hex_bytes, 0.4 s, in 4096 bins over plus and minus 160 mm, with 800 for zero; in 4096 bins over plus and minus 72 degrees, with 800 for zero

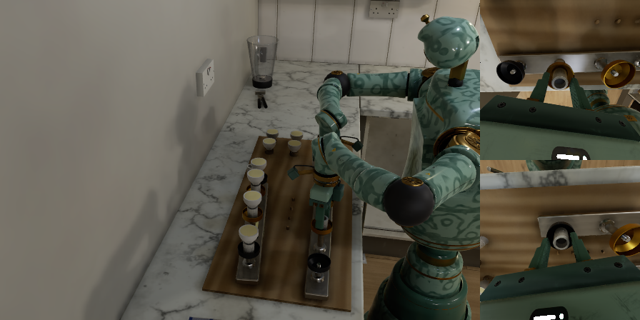R 252 806 1242, 0 100 0, -1 0 -100, 40. L 208 779 1014, 0 100 0, 44 0 90, 40. Base. Camera 1821, -1 51 86, 100 1 0

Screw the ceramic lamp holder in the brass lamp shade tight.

8078048088057FF35EC4B8037FE8047FE802348C53800800800
